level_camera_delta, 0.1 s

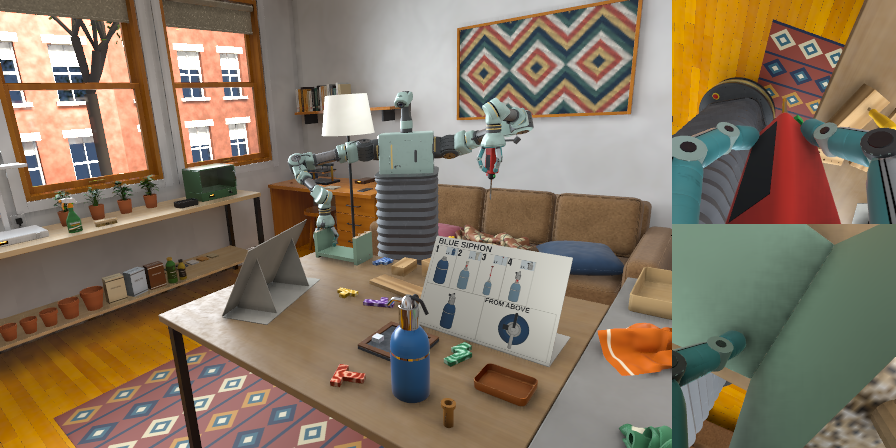R -87 658 2108, 1 100 -3, -80 3 61, 70, tips 0 -43 146, 37 21 147, -37 22 147. L 631 287 1801, 0 100 0, 10 0 -100, 38, tips 0 24 144, 18 -21 144, -30 -3 144. Base. Camera 705, -2 26 97, 100 7 0

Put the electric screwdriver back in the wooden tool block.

R499520503504500501501t500500500i500500500m500500500 L498499499500500500485t500464476i460530460m551517457
